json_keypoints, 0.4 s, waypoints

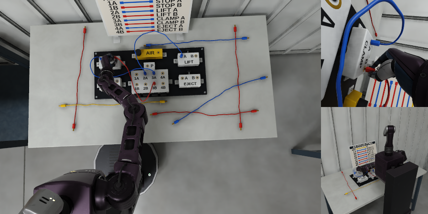R 653 -66 928, 56 -55 -61, 71 71 1, 3, tips 12 28 104, 13 49 106, 6 38 53, -8 36 47, -18 36 43. Base. Camera 255 -300 2113, 11 0 -99, -4 -100 -1
{"arm": {"points": [585.4, 0.4, 1001.7, 645.1, -73.8, 927.9, 661.1, -57.8, 928.2], "thumb": [11.9, 28.1, 104.2], "index": [13.3, 48.5, 105.5], "middle": [5.5, 37.9, 52.5], "ring": [-8.2, 35.9, 46.8], "little": [-18.4, 35.6, 42.9]}, "base": [0.0, 0.0, 0.000]}

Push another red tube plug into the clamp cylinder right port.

{"arm": {"points": [583.5, -1.3, 991.1, 643.7, -74.6, 916.8, 657.8, -60.4, 917.0], "thumb": [17.2, 52.7, 93.4], "index": [18.2, 23.4, 92.5], "ring": [-8.3, 35.7, 46.9], "little": [-18.2, 35.1, 42.5]}}
